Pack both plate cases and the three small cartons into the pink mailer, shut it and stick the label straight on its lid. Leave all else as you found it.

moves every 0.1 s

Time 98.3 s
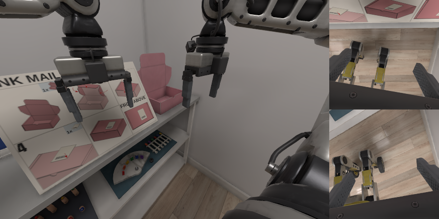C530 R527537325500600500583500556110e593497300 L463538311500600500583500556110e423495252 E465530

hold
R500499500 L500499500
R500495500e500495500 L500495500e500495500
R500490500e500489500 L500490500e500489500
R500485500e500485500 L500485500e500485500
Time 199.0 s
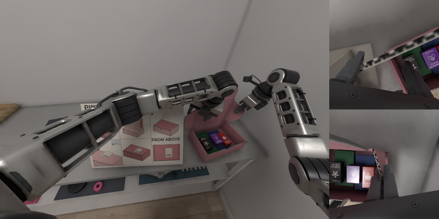C542 R591596350484595527585500552002e592574271 L538592340491593536592521468063e473552308 E510542

R493500497500516500500 L507503502516485489500
R491500497499515500500 L502508503515485487492
R492500497498515500500 L496512504515485488500e487514500
R493500498499516500500 L494514503516486489494e488514499
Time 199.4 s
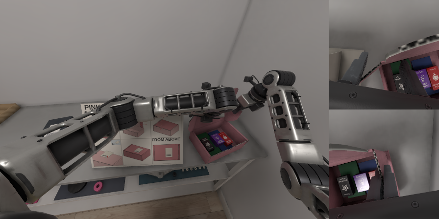C542 R588595349491595530595499532002e588578270 L539593340496584554599511491056e470556308 E510542

R493501498499516501500 L491515506517485491500e492515497
R494501499499515501500 L490513505516486493500
R497501499498509500500 L493510504511491496500
R499500500500503500500
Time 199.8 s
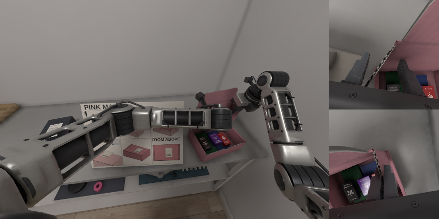C542 R586596349497595531599500511002e585580269 L536598341493571570599500510050e468561306 E510542

hold
hold
L500501495500499501520
L502501488
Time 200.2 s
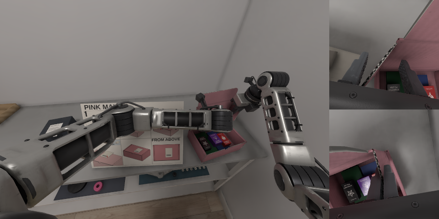C542 R586596349496595531599500511002e585580269 L536598341493571570599500511056e468562306 E510542

L505500482
L505499480
L504499484
L502500491
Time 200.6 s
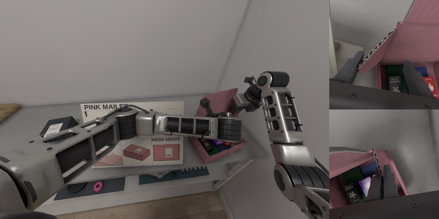C542 R586596348496595531599500511002e585580269 L538598333492571570599500511070e470563304 E510542

hold
hold
L501500500500500500460
L501500500500500500460
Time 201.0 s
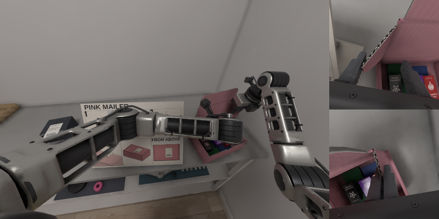C542 R586596349497595531599500511002e585580269 L538598332492571570599500511047e471563304 E510542

L500500500500500500460
L500500500500500500468
hold
hold
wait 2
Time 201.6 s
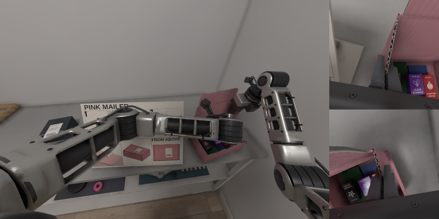C542 R586596349496595531599500511002e585580269 L538598332492571570599500511002e471564304 E510542

L499500505
L497500510
L496500514
R500499500 L497500515
